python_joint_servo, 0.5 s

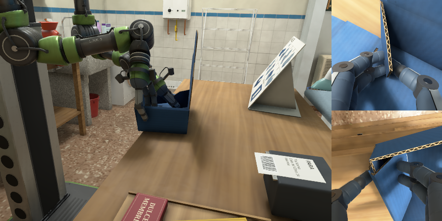R joints -24 4 97 -40 -107 -72, 491 -119 922, 18 3 -98, 1 100 3, 33, tips 0 -27 146, 12 23 146, -12 23 146. L joints -31 -5 91 -22 -34 150, 541 78 884, 56 41 -72, 56 -83 -3, 0, tips 0 6 145, 12 -10 145, -12 -6 145. Torso joints 740. Base. Camera 715 -779 1206, -23 90 -37, 97 25 3
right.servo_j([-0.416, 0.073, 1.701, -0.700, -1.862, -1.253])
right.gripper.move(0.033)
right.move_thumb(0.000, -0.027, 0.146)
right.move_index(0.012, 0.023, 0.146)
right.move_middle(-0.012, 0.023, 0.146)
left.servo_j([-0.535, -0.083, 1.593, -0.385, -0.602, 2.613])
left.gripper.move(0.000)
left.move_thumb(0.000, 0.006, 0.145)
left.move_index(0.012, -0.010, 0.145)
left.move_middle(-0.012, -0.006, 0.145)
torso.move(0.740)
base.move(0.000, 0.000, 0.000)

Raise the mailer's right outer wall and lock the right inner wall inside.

right.servo_j([-0.419, -0.075, 1.867, -0.476, -1.967, -0.566])
right.gripper.move(0.016)
right.move_index(0.012, 0.016, 0.144)
right.move_middle(-0.012, 0.017, 0.144)
left.servo_j([-0.519, -0.078, 1.553, -0.358, -0.580, 2.596])
left.move_thumb(0.000, -0.017, 0.131)
left.move_index(0.012, 0.010, 0.137)
left.move_middle(-0.012, 0.011, 0.137)
torso.move(0.739)
